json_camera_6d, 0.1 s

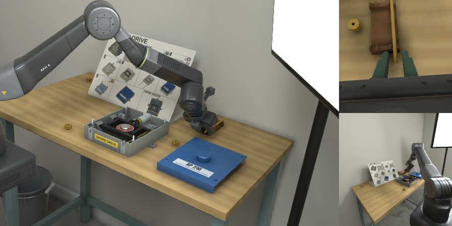R 135 63 1584, 28 50 82, 83 30 -47, 24. Base. Camera 716, 9 -91 -41
{"arm": {"position": [0.135, 0.063, 1.584], "rotation": [0.479, -0.811, 0.335, 0.831, 0.296, -0.472], "gripper": 0.024}, "base": [0.000, 0.000, 0.000]}

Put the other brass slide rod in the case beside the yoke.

{"arm": {"position": [0.134, 0.064, 1.583], "rotation": [0.482, -0.809, 0.337, 0.826, 0.292, -0.482], "gripper": 0.000}, "base": [0.000, 0.000, 0.000]}
